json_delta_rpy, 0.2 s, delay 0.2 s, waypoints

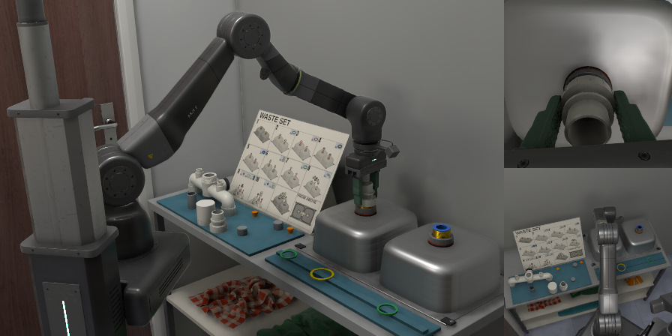R 389 -538 151, 0 0 -100, -82 57 0, 51. Base. Camera -1185 -648 781, 91 24 -33, 24 -97 -5

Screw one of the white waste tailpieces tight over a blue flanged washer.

{"arm": {"rotation": {"roll": 0.0, "pitch": 0.1, "yaw": -54.5}, "grip": 0.34}, "base": {"forward": -0.2, "left": -0.4, "turn_left": 0.0}}
